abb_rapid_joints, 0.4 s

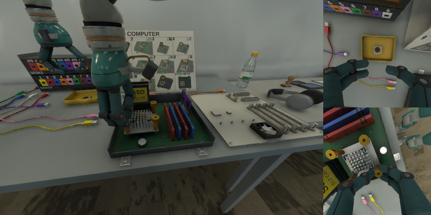R joints 94 26 -78 94 83 -84 -74, 412 46 72, 1 0 -100, -95 32 -1, 8, tips 0 -13 145, 12 12 147, -12 13 146. L joints 91 46 -70 52 -94 84 -62, 647 263 126, 9 1 -100, 6 -100 -1, 33, tips 0 26 130, 12 -24 131, -12 -25 131. Torso joints 466. Base. Head -8 33. Camera 195 -13 235, 83 -12 -54, -14 -99 0
T_ROB_R: MoveAbsJ [93.9,26.1,-78.2,93.7,83.1,-84.0,-74.3], vmax, fine, tool0;
T_ROB_R: g_MoveTo 8.4;
T_ROB_R: Set_thumb [0.0,-13.0,145.2];
T_ROB_R: Set_index [11.5,11.8,146.6];
T_ROB_R: Set_middle [-11.5,13.3,146.4];
T_ROB_L: MoveAbsJ [91.3,46.2,-70.1,52.0,-94.0,84.3,-61.5], vmax, fine, tool0;
T_ROB_L: g_MoveTo 33.4;
T_ROB_L: Set_thumb [0.0,26.0,130.1];
T_ROB_L: Set_index [11.5,-24.5,130.7];
T_ROB_L: Set_middle [-11.5,-24.6,130.9];
Set_torso [466.4];
Set_base [0.0,0.0,0.0];
Set_head [-8.1,32.9];

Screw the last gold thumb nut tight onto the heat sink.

T_ROB_R: MoveAbsJ [92.1,25.7,-76.4,93.6,81.7,-85.7,-24.4], vmax, fine, tool0;
T_ROB_R: g_MoveTo 0.0;
T_ROB_R: Set_thumb [0.0,0.0,139.2];
T_ROB_R: Set_index [11.5,1.8,142.6];
T_ROB_R: Set_middle [-11.5,3.2,142.4];
T_ROB_L: MoveAbsJ [91.1,45.9,-70.2,51.4,-93.9,84.2,-61.8], vmax, fine, tool0;
T_ROB_L: g_MoveTo 33.3;
T_ROB_L: Set_thumb [0.0,26.3,130.1];
T_ROB_L: Set_index [11.5,-24.1,130.8];
T_ROB_L: Set_middle [-11.5,-24.1,130.8];
Set_torso [467.4];
Set_base [0.0,-0.2,0.0];
